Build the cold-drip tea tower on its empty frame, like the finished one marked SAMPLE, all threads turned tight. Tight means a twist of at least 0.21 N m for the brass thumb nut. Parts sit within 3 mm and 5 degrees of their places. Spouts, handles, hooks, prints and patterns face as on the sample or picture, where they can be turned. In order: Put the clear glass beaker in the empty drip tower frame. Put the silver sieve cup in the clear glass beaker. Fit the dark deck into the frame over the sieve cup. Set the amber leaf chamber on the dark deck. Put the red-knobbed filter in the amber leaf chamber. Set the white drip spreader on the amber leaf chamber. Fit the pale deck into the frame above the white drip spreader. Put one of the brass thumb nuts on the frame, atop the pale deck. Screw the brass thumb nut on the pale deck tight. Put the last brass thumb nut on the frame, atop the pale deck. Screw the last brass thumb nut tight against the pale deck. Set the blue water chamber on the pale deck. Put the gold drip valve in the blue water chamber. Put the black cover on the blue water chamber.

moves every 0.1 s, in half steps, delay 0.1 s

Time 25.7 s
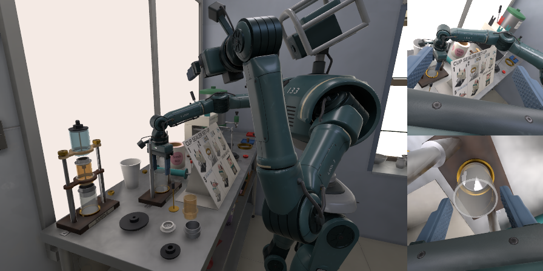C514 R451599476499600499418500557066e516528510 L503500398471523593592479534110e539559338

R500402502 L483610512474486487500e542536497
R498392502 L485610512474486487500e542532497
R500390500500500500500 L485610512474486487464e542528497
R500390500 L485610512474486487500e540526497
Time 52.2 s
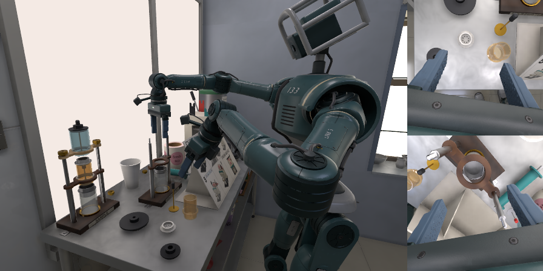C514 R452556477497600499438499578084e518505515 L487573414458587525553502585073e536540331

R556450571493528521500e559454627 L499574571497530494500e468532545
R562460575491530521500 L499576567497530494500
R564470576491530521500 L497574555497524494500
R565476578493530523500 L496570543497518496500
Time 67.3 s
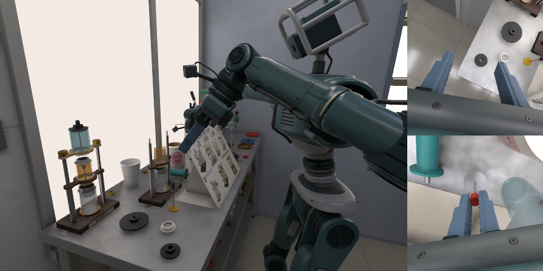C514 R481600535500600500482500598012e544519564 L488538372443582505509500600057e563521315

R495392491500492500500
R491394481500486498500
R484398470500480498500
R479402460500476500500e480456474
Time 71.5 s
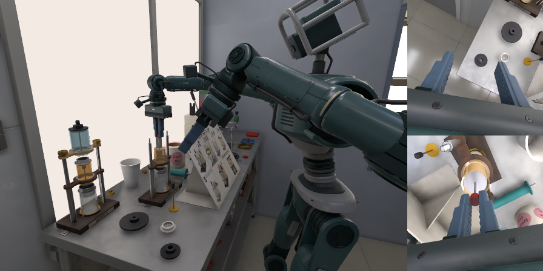C514 R451561476500600499418500557012e517508512 L488538372443582505509500600057e563521315

R500540500e501510506
R500546500
R502550500
R502550500
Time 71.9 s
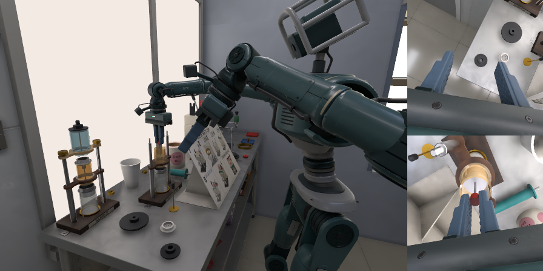C514 R451570476500600499418500557012e517511513 L488538372443582505509500600057e563521315

R500540500
R500532498498500500500
R500520498
R500510498
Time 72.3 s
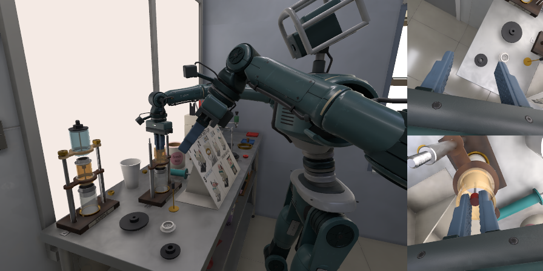C514 R451577476500600498418501557012e516515513 L488539372443582505509500600057e563521315

hold
R500504500
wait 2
R500502500500500500510 L497510506
R500500500500500500504 L494524515
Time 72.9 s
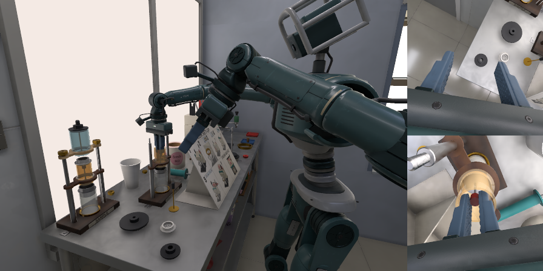C514 R451577476500600498418501557012e516515513 L488539372443582505509500600057e563521315

L488544528500504498500
R500496500 L481560539500508498500
R500488500 L476576548497514496500
R500474500 L477584553497518494500
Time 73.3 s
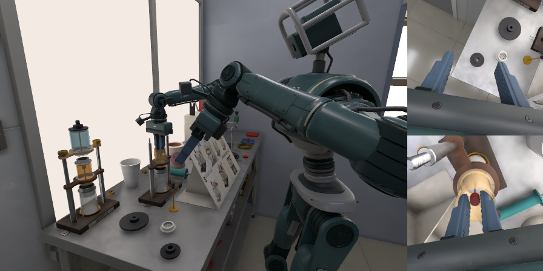C514 R451576476500600498418501557016e517515513 L484551380445583508514501599057e557524317

R500458500 L477588555497520494500
R500444500 L477588555499520494507
R503428506500502502500 L477588553499520494500
R508418511500506502500 L477588553497520494500
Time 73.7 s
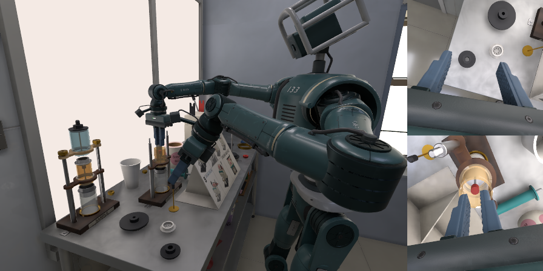C514 R452565476499600498418500558016e517509514 L479570392450586514529501596064e548532322

R522420527497514506500 L477590553497522494500e458532530
R534432542494522513500 L477588552497522494500e458532534
R541446553492528517500 L477588552497520494500
R546458557492532517500 L478590551497520492500
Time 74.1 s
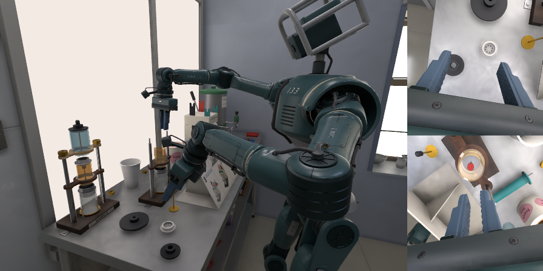C514 R457551482492600496426496567016e521502524 L475586402456588519542501591064e541538327

R548470556492532515500e559470597 L478590547499520492500
R548474558490532517500 L478590545499520494500
R550478560490532517500 L481586541499516496500
R552480562492530515500 L484576532498512498500
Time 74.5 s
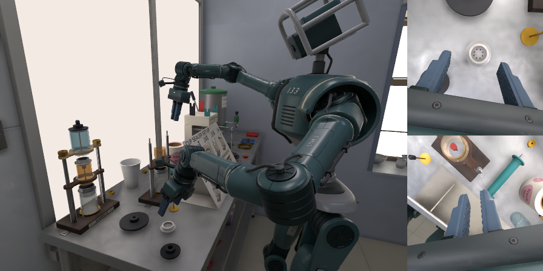C514 R466545494477597493444493583016e533495545 L470606412464590524554500584064e533547336

R551482562492530515500 L489554522
R551484562492532517500 L493534511500502500500
R551486562492532517500 L496516503
R551488564492532517500
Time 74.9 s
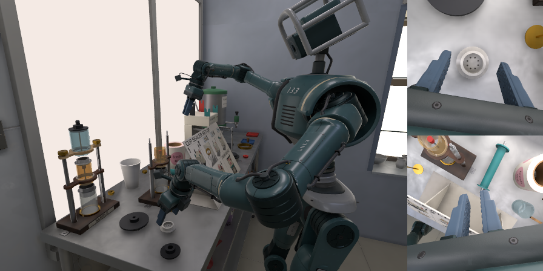C514 R479541509462592495468492595016e552496564 L468616416465591524558500582064e531553342

R551488564492530517500
R551490564492530517500e583524548 L500500500
R551490564492532515500
R551492566492532515500
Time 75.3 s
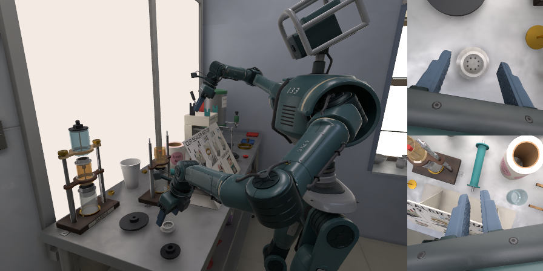C514 R488539521451587499488495599016e565500573 L468616416465591524558500582064e531553342

R553494566494526513500
R551496562495520511500
R539496547497512506500
R526498531498506502500
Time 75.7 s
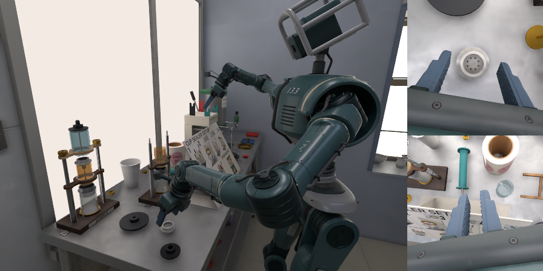C514 R500537535443582504507500600016e585512580 L468616416465591524558500582064e531553342

R512500515500502500500
hold
hold
L500508500500498500500
L500518500
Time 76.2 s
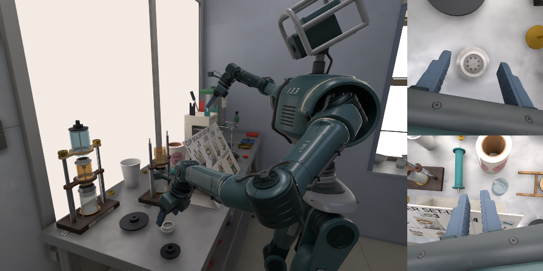C514 R501537537443582504508500600016e587514581 L468616416465591524558500582064e531553342

L502526500500498500500
L502528500500496500500
L500524500
L498518500
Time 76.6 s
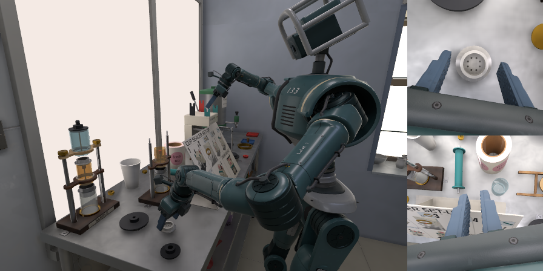C514 R501537537443582504508500600016e587513581 L468621416465591524556500583064e531555343

hold
hold
hold
L500500500500500500471
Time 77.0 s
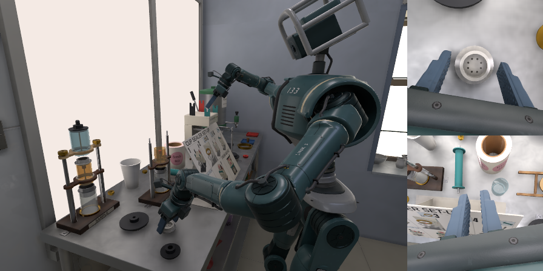C514 R501537537443582504508500600016e587513581 L468623416465591524555500583064e531556344

hold
hold
hold
hold
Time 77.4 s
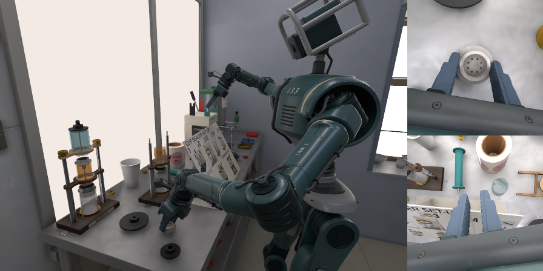C514 R501537537443582504508500600016e587513581 L468623416465591524555500583039e531556344

hold
hold
L502500500500500500495
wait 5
L500486500
